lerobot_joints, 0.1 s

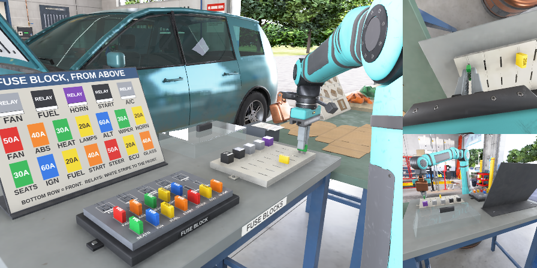R joints 63 5 99 0 75 -53, 351 -577 46, 0 0 -100, 19 98 0, 8. Camera 123 389 354, 51 -81 -28, -85 -53 1
{"j1.pos": 63.3, "j2.pos": 5.4, "j3.pos": 99.3, "j4.pos": 0.0, "j5.pos": 75.2, "j6.pos": -52.7, "grip.pos": 7}

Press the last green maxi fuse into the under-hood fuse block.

{"j1.pos": 62.7, "j2.pos": 4.1, "j3.pos": 96.7, "j4.pos": 0.0, "j5.pos": 79.0, "j6.pos": -52.0, "grip.pos": 0}
